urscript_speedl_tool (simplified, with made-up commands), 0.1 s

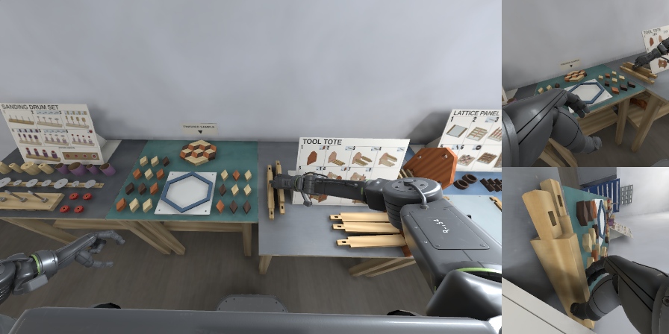R 132 690 466, 2 77 64, -100 0 2, 38, tips 13 14 104, 20 65 105, 5 64 105, -8 34 56, -18 33 50. L -374 532 132, 51 86 -2, -4 0 -100, 42, tips 13 -12 105, 20 -67 105, 5 -67 105, -8 -34 55, -18 -33 50. Base. Camera 737, 0 78 63, 100 0 0

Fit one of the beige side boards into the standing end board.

right: speedl(in_tool([0.000, 0.000, 0.000, 0.00, 0.00, 0.00]), a=5)
right: rq_move(145)
right: set_thumb([-0.001, 0.031, 0.000])
right: set_index([0.000, -0.024, -0.002])
right: set_middle([0.008, -0.022, -0.002])
right: set_ring([0.000, 0.000, 0.000])
right: set_little([0.000, 0.000, 0.000])
left: speedl(in_tool([0.000, 0.000, 0.000, 0.00, 0.00, 0.00]), a=5)
left: rq_move(122)
left: set_thumb([0.000, 0.000, 0.000])
left: set_index([0.000, 0.000, 0.000])
left: set_middle([0.000, 0.000, 0.000])
left: set_ring([0.000, 0.000, 0.000])
left: set_little([0.000, 0.000, 0.000])
set_base([0.000, 0.000, 0.00])
